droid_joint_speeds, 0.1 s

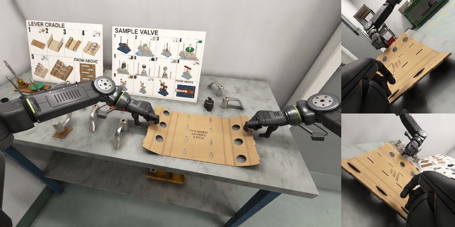R joints 76 53 -83 77 139 -68 -83, 536 -198 913, -1 33 -95, -2 95 33, 28, tips 13 11 90, 13 67 92, 5 37 63, -8 34 56, -18 33 51. L joints 79 58 -89 91 138 -57 -77, 505 171 913, 1 -32 -95, -2 95 -32, 29, tips 13 -11 91, 13 -68 91, 5 -37 62, -8 -34 56, -18 -33 50. Torso joints 673. Base. Camera 135 16 1348, 71 14 -69, 20 -98 0

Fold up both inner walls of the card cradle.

[0.02, -0.03, -0.04, 0.02, -0.10, 0.05, 0.05, 0.82, 0.001, 0.052, 0.000, 0.005, -0.048, 0.004, 0.000, 0.000, 0.000, 0.000, 0.000, 0.000, 0.000, 0.000, 0.000, 0.02, -0.04, -0.05, 0.03, -0.12, 0.06, 0.08, 0.82, 0.010, -0.048, 0.000, 0.010, 0.048, 0.000, 0.000, 0.000, 0.000, 0.000, 0.000, 0.000, 0.000, 0.000, 0.000, 0.000, 0.000, 0.000, 0.00]
